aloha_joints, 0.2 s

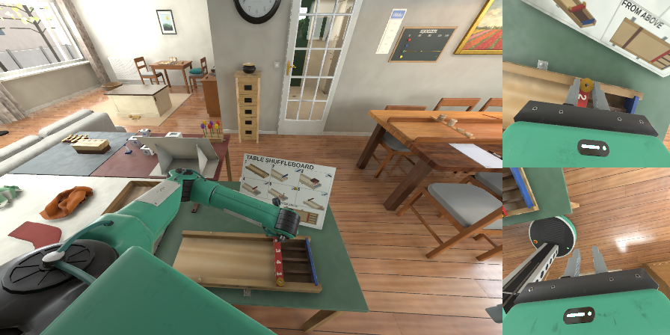R joints 62 79 -50 135 95 -102 31, 384 -358 339, 0 1 -100, 40 -92 -1, 24. L joints 61 29 -93 112 -140 92 113, 501 94 80, 33 16 -93, 45 -90 0, 25. Torso joints 740. Base. Head 26 40. Camera 130 36 740, 69 33 -65, 43 -90 0
[1.062, 0.505, -1.626, 1.954, -2.449, 1.605, 1.965, 0.22, 1.084, 1.385, -0.879, 2.356, 1.661, -1.775, 0.543, 0.22, 0.740, 0.000, 0.000, 0.000, 0.449, 0.701]

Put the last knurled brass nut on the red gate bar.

[1.054, 0.503, -1.629, 1.944, -2.447, 1.592, 1.962, 0.00, 1.086, 1.384, -0.878, 2.354, 1.662, -1.777, 0.543, 0.22, 0.739, 0.000, 0.000, 0.000, 0.447, 0.701]
